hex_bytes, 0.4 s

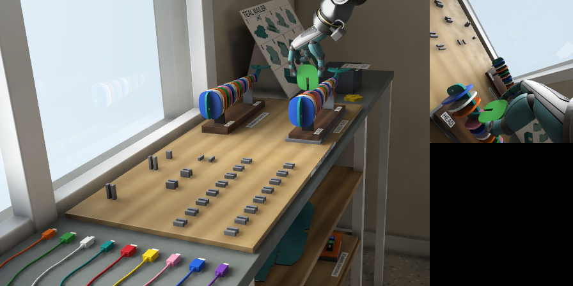R 194 288 1257, 13 96 24, -90 1 44, 30, tips 13 10 105, 13 67 105, 5 38 52. Base. Camera 457, -2 34 94, 100 6 0

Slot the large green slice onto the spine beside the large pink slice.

8277ED8847EC831803CFD800800800800800800800800800800800800
